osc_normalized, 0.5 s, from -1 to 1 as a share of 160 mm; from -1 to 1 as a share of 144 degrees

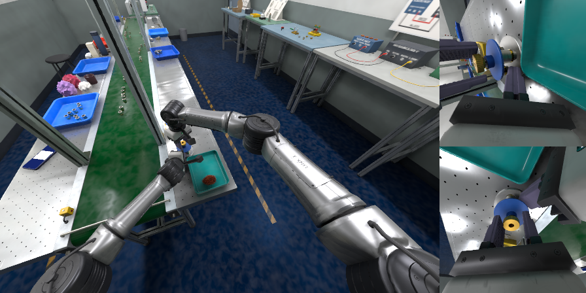R 687 -190 75, 1 0 -100, -25 97 0, 36. L 661 -157 24, 68 -48 -55, -45 31 -84, 0. Base. Head -38 50. Camera 221 -47 590, 51 -40 -77, -62 -79 0

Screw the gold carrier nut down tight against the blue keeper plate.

[-0.001, -0.001, -0.010, 0.001, 0.002, -0.058, 1.00, 0.000, 0.000, 0.000, 0.000, 0.000, 0.000, 1.00, 0.000, 0.000, 0.000, 0.000, 0.000]
